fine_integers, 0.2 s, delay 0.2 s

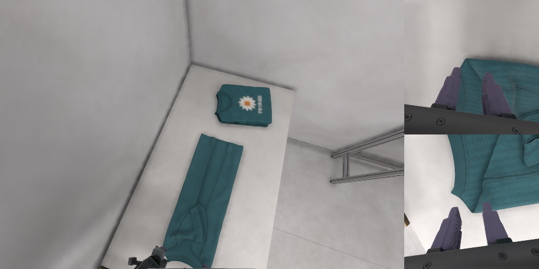R -92 -9 74, 0 0 -100, 94 -33 0, 34. L -23 191 73, 0 0 -100, 95 -32 0, 34. Base. Head 0 69. Camera 216 0 1005, 36 0 -93, 0 -100 0
-9157,-915,7385,25585,18200,24,3448,-2258,19055,7349,25493,18324,23,3439,0,0,0,6,12004

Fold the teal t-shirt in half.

-9061,-1284,6456,25398,18147,206,3448,-2267,18642,6413,25333,18215,205,3439,6,16,-4,3,12003
